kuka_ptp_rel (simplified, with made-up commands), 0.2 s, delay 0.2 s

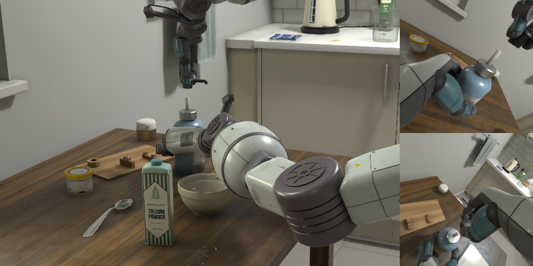R joints -1 130 26 94 88 -91 121, 732 -568 247, 0 -1 -100, -10 -100 1, 17, tips 22 40 153, 34 77 154, 10 77 155. L joints 103 -10 -85 70 25 -32 117, 734 -550 68, -11 -86 -49, -99 12 1, 72, tips 22 -12 153, 30 -104 155, 6 -106 155. Torso joints 290. Base. Camera 731 1072 585, -2 -96 -28, -100 2 -3

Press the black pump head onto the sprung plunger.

R: PTP_REL {A1 -0.11, A2 0.07, A3 0.02, A4 -0.11, A5 0.10, A6 -0.07, A7 -0.12}
R: GRIP(2.3)
R: SET_thumb({thumb_x -0.9, thumb_y -6.9, thumb_z 4.3})
R: SET_index({index_x 0.1, index_y 3.2, index_z 1.9})
R: SET_middle({middle_x -0.5, middle_y 2.6, middle_z 1.9})
L: GRIP(57.4)
